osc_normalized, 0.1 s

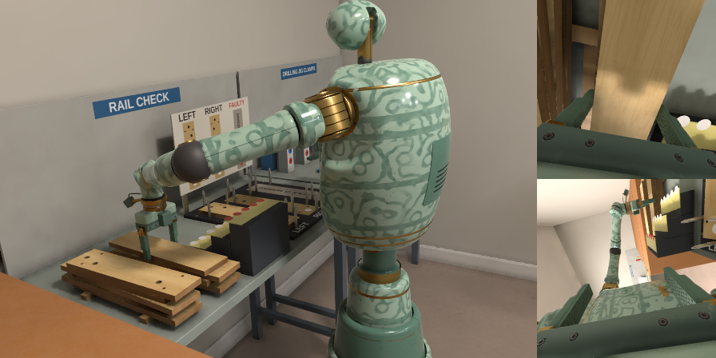R 324 -202 267, 0 100 0, 0 0 -100, 110. L 498 373 74, -1 0 -100, -3 -100 0, 91. Base. Camera -436 1203 623, 53 -79 -29, -84 -54 -6

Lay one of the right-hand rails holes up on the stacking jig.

[0.000, 0.000, 0.000, 0.000, 0.000, 0.000, -1.00, 0.001, 0.000, 0.068, 0.000, 0.000, 0.000, -0.46, 0.000, 0.000, 0.000]
